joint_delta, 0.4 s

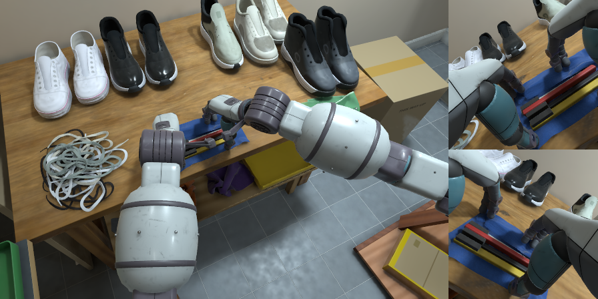R joints 51 18 -46 85 13 -60 42, 800 -9 786, 10 10 -99, 99 10 11, 81, tips 21 7 153, 30 109 155, 6 109 154. L joints 41 18 -26 87 16 -59 21, 803 122 787, 12 -10 -99, -98 11 -13, 88, tips 21 -4 153, 30 -113 155, 5 -112 155. Torso joints 521. Base. Camera 310 221 1495, 50 -25 -83, -43 -90 1

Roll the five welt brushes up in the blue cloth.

R511493501479517497489538t500477498i500518500m501529499 L515495498479511485495531t500522497i500483499m501472498
